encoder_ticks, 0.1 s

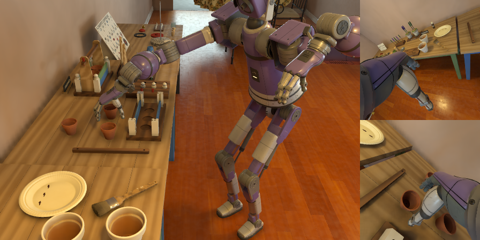R joints 93 21 -63 59 32 -75 61, 702 -181 900, -2 1 -100, 90 -43 -2, 88, tips 15 -5 124, 21 98 125, 4 98 126, -13 99 122. L joints 91 113 -35 116 106 -77 12, 343 442 1192, 0 0 -100, -100 0 0, 96, tips 15 12 123, 21 -106 124, 4 -106 125, -13 -107 122. Torso joints 432. Base. Camera 1138 1028 1663, -47 -71 -53, -84 54 1
3106,2291,1328,2722,2408,1197,2740,88,15,-5,124,21,98,125,4,98,126,-13,99,122,3082,3330,1650,3363,3256,1167,2182,96,15,12,123,21,-106,124,4,-106,125,-13,-107,122,432,0,0,2048

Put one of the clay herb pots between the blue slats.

3111,2252,1323,2651,2394,1239,2729,87,15,-5,124,21,98,125,4,97,126,-13,99,122,3082,3330,1651,3363,3257,1167,2182,96,15,12,123,21,-106,124,4,-106,125,-13,-107,122,432,0,0,2048
